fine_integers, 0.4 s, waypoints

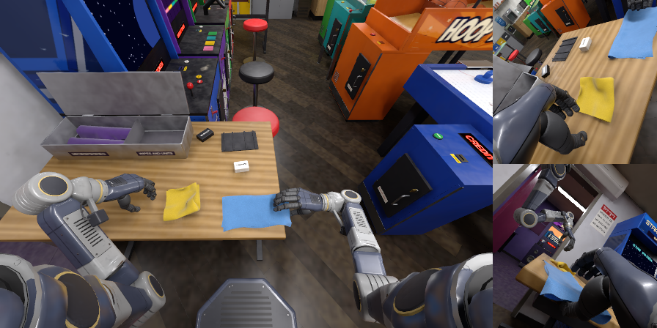R 387 -126 14, -3 83 -56, -2 56 83, 55, tips 15 12 125, 21 82 125, 4 82 125, -13 82 122, -27 84 109. L 372 316 112, 0 0 -100, -82 57 0, 35, tips 15 -22 124, 21 -72 125, 4 -72 125, -13 -72 121, -27 -74 109. Base. Head 0 52. Camera 108 0 644, 61 0 -79, 0 -100 0
38673,-12560,1413,459,-27612,-14657,5500,1487,1183,12456,2125,8156,12548,384,8209,12494,-1282,8203,12196,-2738,8435,10887,37206,31583,11231,14495,-27837,27,3548,1476,-2166,12409,2094,-7198,12539,380,-7231,12490,-1277,-7202,12146,-2738,-7420,10934,0,0,0,-7,9081

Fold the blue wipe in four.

38652,-12921,2469,468,-27597,-14683,5481,1495,1222,12456,2052,8197,12545,387,8227,12498,-1278,8221,12198,-2731,8453,10884,37193,31595,11232,14496,-27837,28,3578,1491,-2130,12411,2090,-7221,12537,383,-7237,12487,-1274,-7208,12143,-2732,-7438,10933,25,1,1,-10,9081
